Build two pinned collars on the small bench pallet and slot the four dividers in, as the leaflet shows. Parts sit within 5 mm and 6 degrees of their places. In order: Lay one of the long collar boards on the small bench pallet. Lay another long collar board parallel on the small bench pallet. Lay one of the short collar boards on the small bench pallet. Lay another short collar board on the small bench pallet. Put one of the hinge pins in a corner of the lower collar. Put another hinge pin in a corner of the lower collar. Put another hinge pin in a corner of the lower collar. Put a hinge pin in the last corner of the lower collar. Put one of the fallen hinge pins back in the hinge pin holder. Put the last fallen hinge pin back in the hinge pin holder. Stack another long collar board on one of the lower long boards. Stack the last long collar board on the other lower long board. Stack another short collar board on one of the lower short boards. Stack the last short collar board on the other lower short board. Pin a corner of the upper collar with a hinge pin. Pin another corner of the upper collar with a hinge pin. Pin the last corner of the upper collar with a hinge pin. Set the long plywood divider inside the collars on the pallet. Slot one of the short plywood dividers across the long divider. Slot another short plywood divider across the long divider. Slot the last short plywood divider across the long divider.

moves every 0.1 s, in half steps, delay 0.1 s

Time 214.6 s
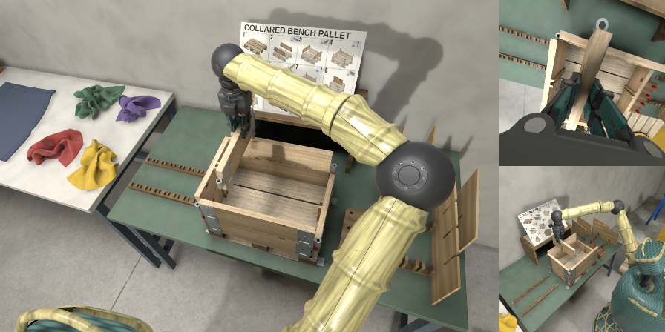C552 R483663410499600501594501466018e562608319

R600496455e577522441
R600496455e575524439
R600496455e573528439
R600496455e571532438
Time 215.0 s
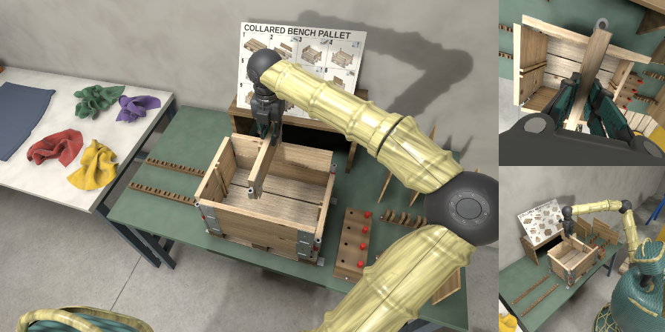C552 R505663401499600501594501466018e579614306

R600498455e567536437
R601498453e565540437
R599496453e561542438
R598496456e557544439
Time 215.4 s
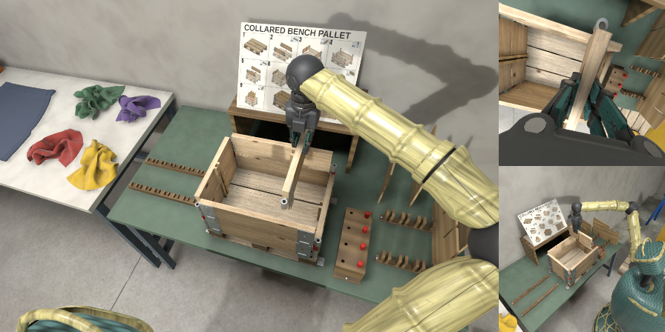C552 R526663391499600501594501466018e593622292

R594496457e552546444
R580496465
R562498471
R539502482
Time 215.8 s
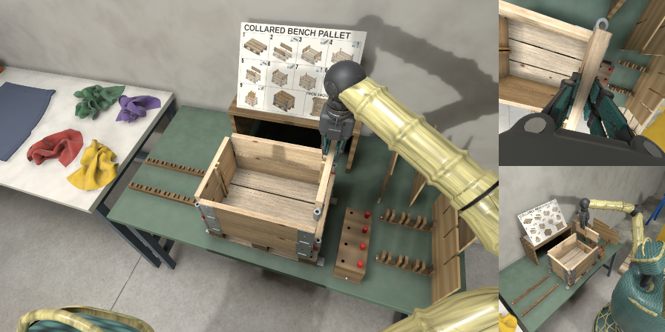C552 R544663383499600500594501466018e603631282

R523510489
R512534494
R505560497e517532498
R502580498e520542500
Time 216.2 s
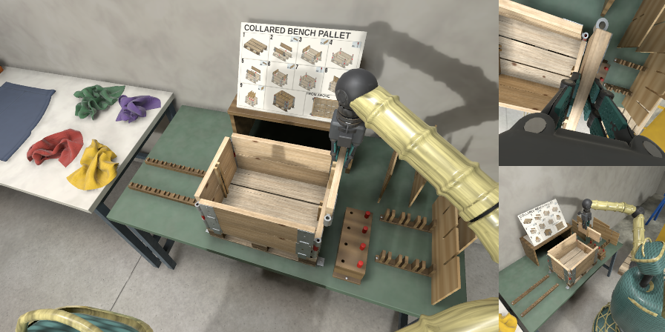C552 R547671382500600500594500466018e606637279

R500588500
R498584498
R497572497
R497554497
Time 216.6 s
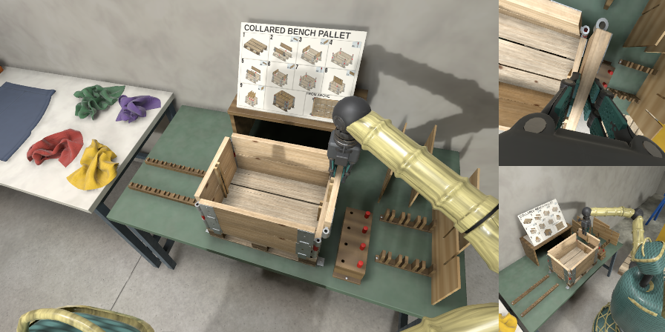C552 R548689382500600500594500466018e609644279

R498536500
R498518500
R498508500
hold
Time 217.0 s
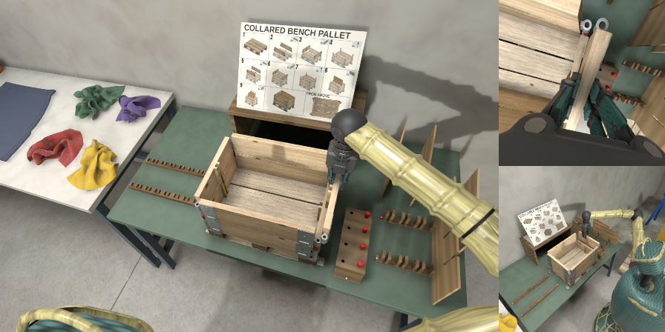C552 R548695382500600500594500466018e610646279

hold
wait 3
R496496499
hold
hold
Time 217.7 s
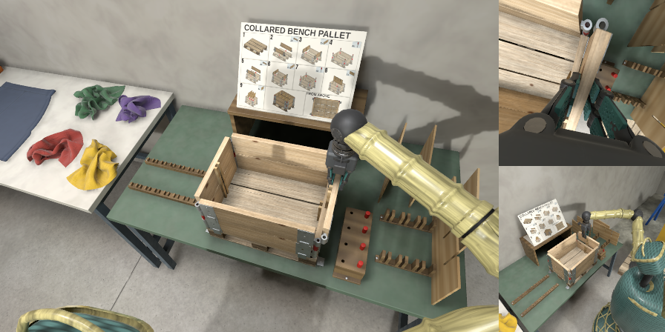C552 R547695382500600500594500466018e610646279

hold
R491496504
R481498510498498500500e492492517
R477504511
R479508510
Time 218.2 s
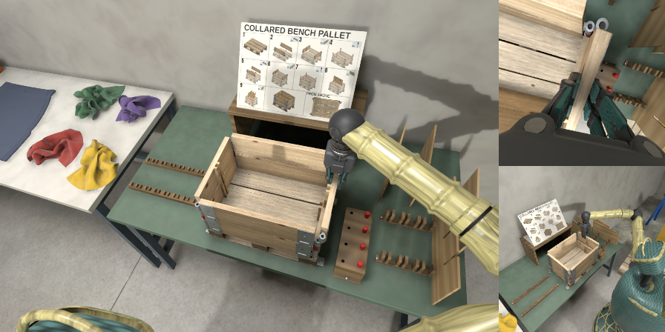C552 R545695383500600500594500467018e609644282

R489508504500500500500
R496508501
hold
R498502500500500500512
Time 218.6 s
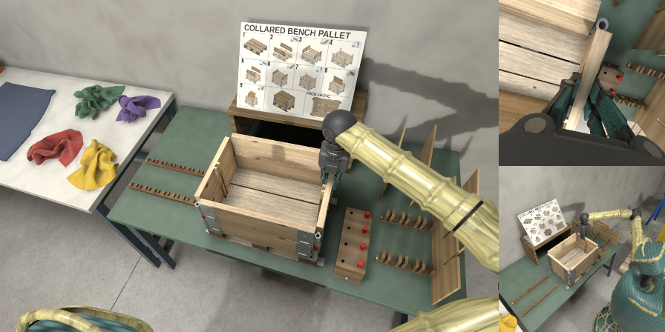C552 R543698384500600500594500467018e608644283

hold
hold
hold
hold
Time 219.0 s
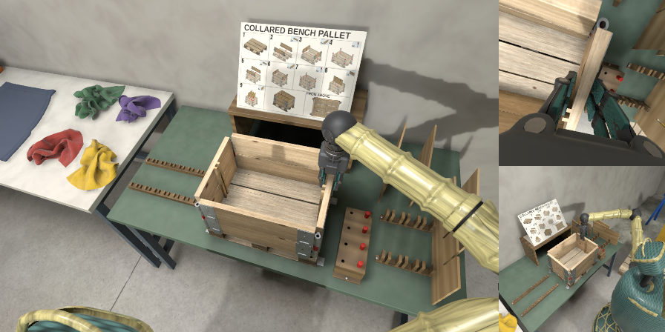C552 R543698384500600500594500467030e608644283

hold
R498488500
R498474500
R498452500
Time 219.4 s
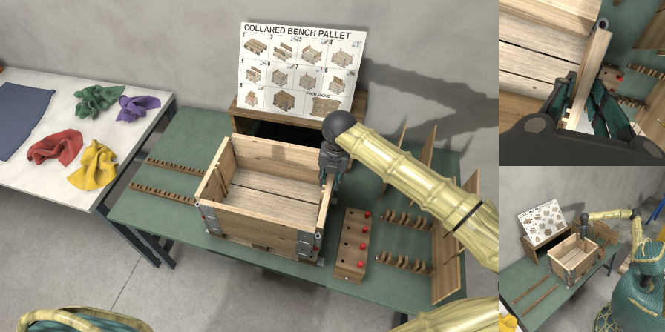C552 R543696384500600500594500467030e608643283

R498440500
R500446500
R500462500e496490499
R500476500e500498502
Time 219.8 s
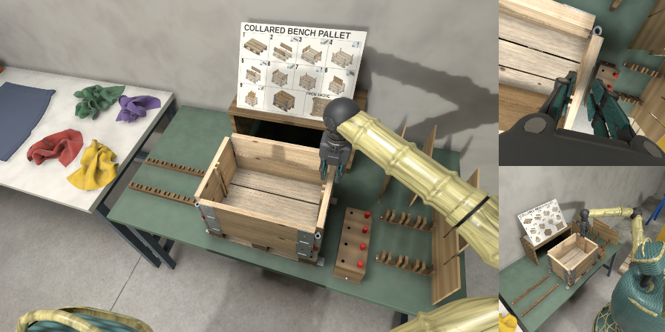C552 R543685384500600500594500467030e606639283

R500486500
hold
hold
hold
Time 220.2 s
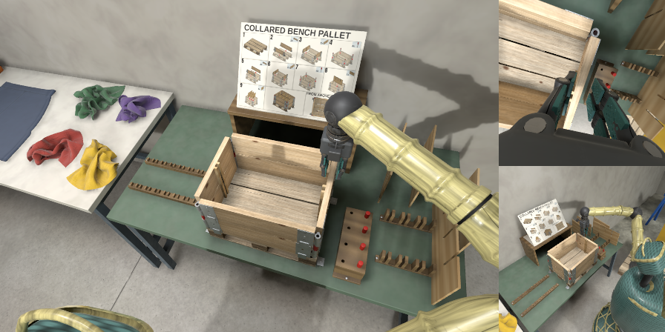C552 R543683384500600500594500467030e606639283

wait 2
B500500495
B500500481
B500500463
R503498497 B500500450
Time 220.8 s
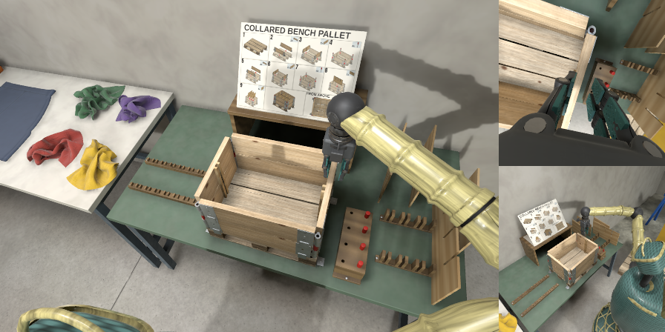C552 R549683380501600500593499463030e609639273

B500500448
B500500455
B500500472
B502500486
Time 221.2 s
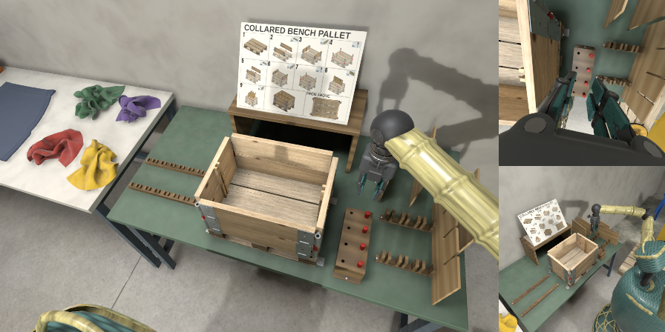C552 R570683362500600500587500450030e613639251

R495500503 B506500483
B512500466
R503500497 B518499450
B521499443
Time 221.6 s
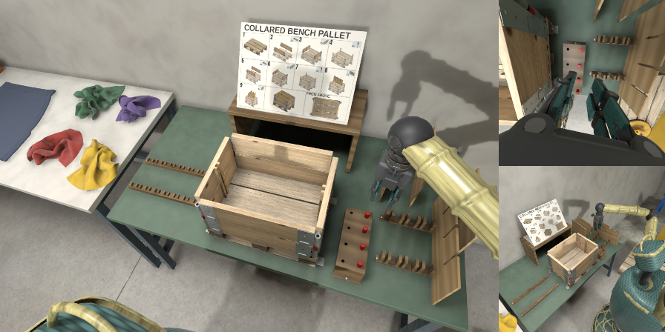C552 R579683356501600500583499444030e615639239

B520499445
B517499453
B512500468
R496498501 B505500486
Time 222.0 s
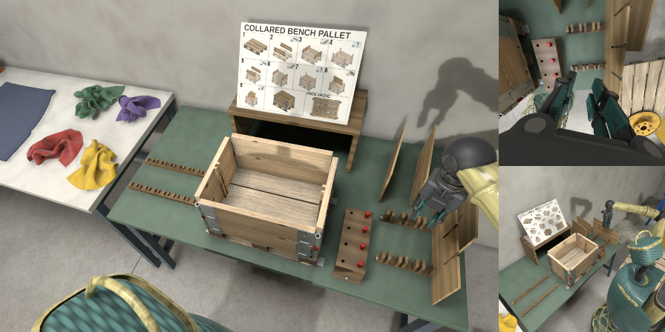C552 R599683340500600500573500432030e617639221

R495498505
hold
hold
hold
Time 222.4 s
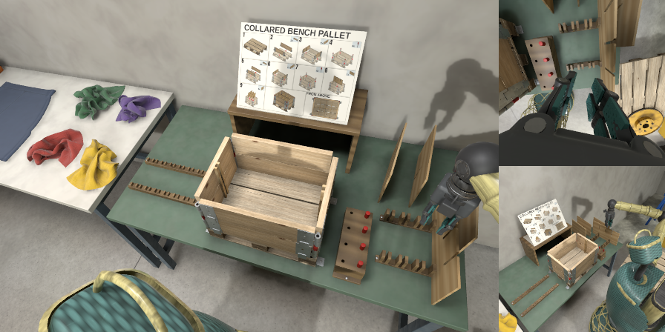C552 R600683339500600500572500431030e617639221

R494508507500498500503
R488518518500494500500
R480534534500490500500
R473550549500484500500
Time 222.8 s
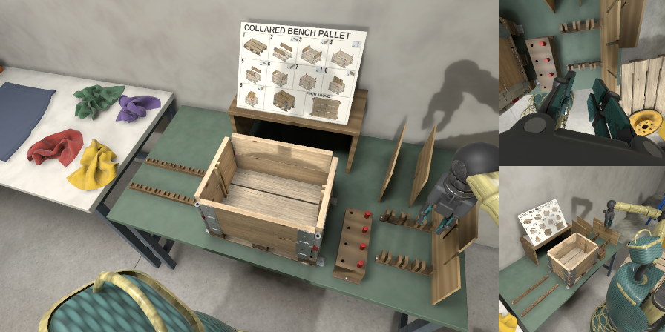C552 R599686342500600500575500433033e617637225

R464566562500480500500
R460572569502478500500e500496574
R457576572502478500500e500502580
R460576569502478500500e497502579
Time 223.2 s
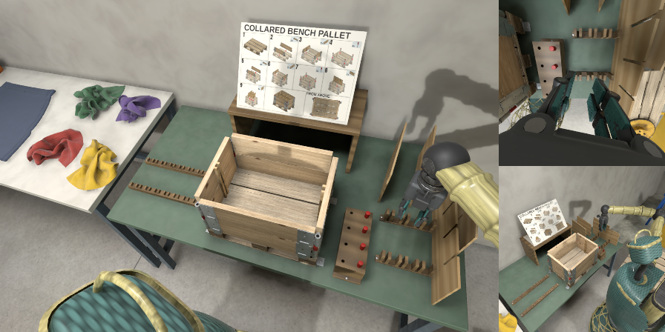C552 R591700355500600500584499445033e616636240

R460576569502478500500e494502583
R460574569502478500500e491506584
R464568562502480502500e491510576
R470558551502484502500e492512562
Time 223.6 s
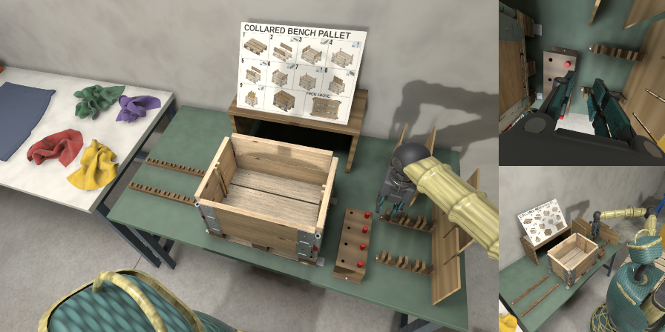C552 R583716370500600499591499459033e614636258

R480542532502490500500e497510542
R487530520502494500500e498508526
R494516509502496500500e500506510
R497510503e502506502
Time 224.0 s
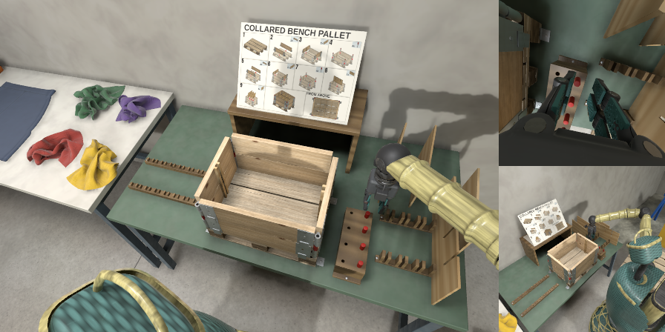C552 R579725376499600500594500466033e613638265

hold
hold
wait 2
R500500498
R503500497
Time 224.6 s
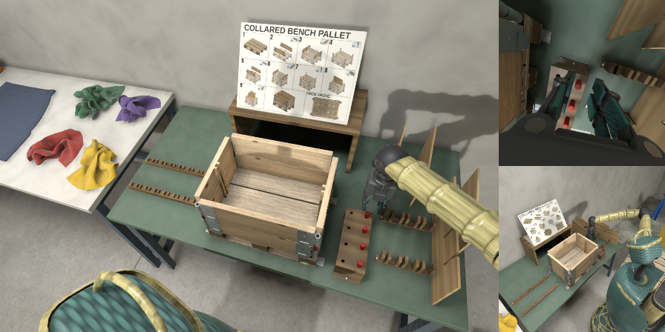C552 R579726377499600500594501466033e613638265

R503500497
hold
hold
R497508503500500500495
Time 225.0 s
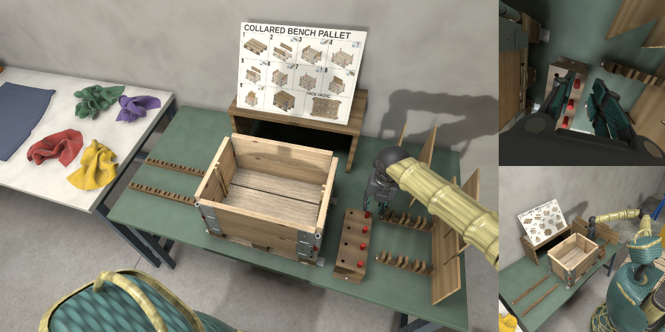C552 R580726376499600500594501466033e614639264

R495520505
R494532507500502498500
R492538506
R493536505e503514515
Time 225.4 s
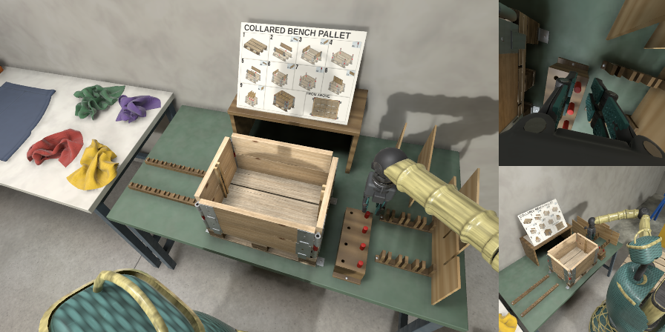C552 R579732377500600500594500465028e613639267

R496530501e504516511
R500518500500500500500
R498508500
R498502502
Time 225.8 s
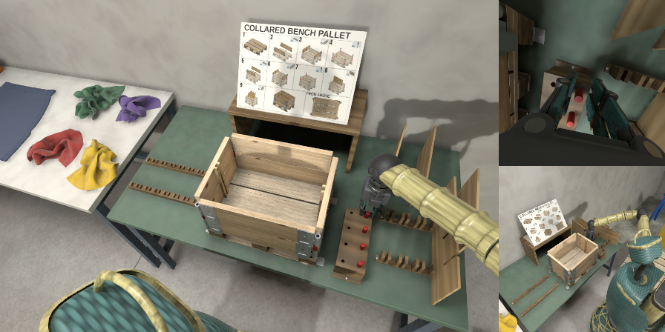C552 R579737378500600500594500465028e614642269

hold
R500500500500500500482
hold
hold
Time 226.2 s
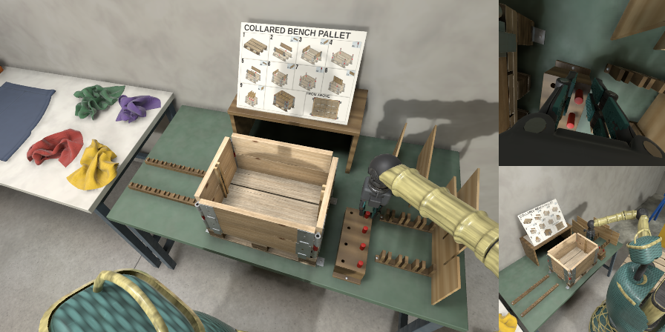C552 R579737378500600500594500465025e614642269

hold
hold
hold
R498486500
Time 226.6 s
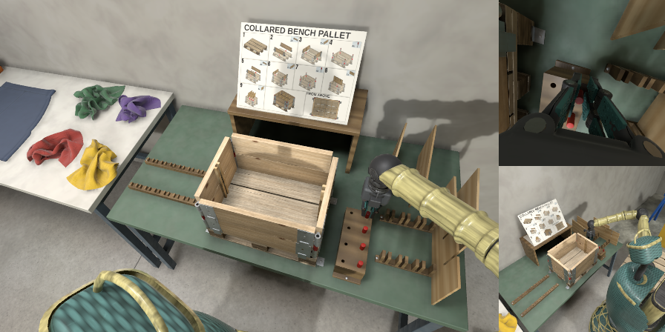C552 R578737378500600500594500465014e614642269

R498468500
R500440500e495480487
R500414502e494474482
R494396501e489468483
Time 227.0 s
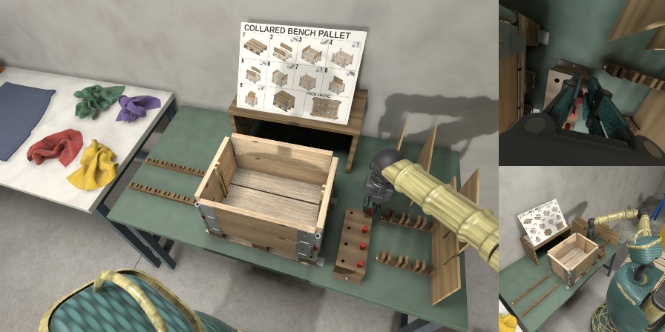C552 R578725378500600501594500465014e613638266

R486392499e485462484
R467392499e479456493
R453396500e473454500
R443400499e472454504
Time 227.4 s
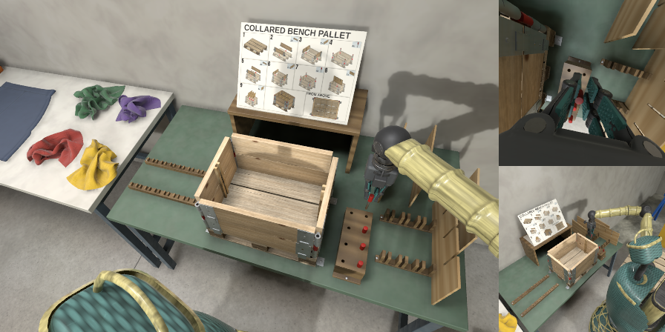C552 R572702377500600501594500465014e609629264

R441402499e470454504
R441404497e470454506
R443406497e470458506
R447412500e470460508
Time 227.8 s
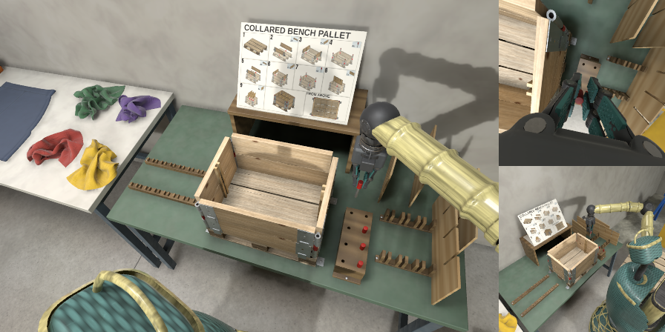C552 R560681377500600500594500465014e602619264

R451426501e471466510
R459450501
R465470500
R457486499
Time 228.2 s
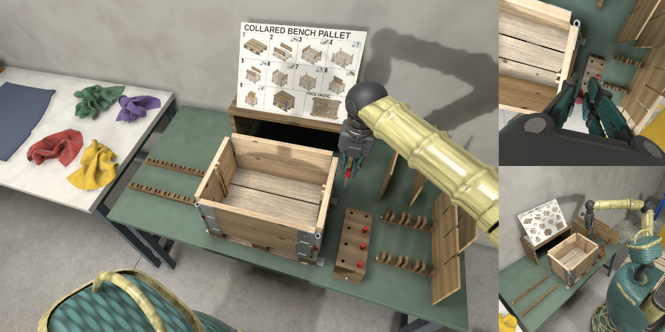C552 R551670377500600500594500465014e597613266

R439496499
R415500497e474478525
R396498497e466476531
R388500497500500502500e459472536
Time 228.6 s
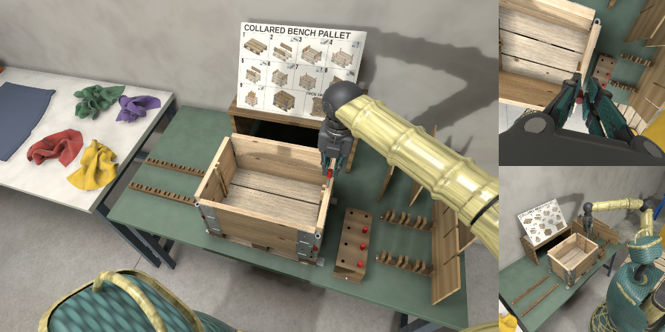C552 R534669376501600500594499465014e591608271

R386500495e455470537
R386498497e452468539
R386500497e448470540
R384500498e443470543
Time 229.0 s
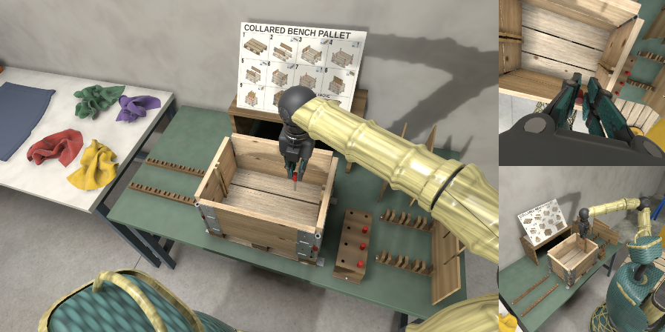C552 R510669375500600500594500465014e580601279

R384500496e439470542
R386498497e437472541
R386498497e434474540
R386498497e431476542
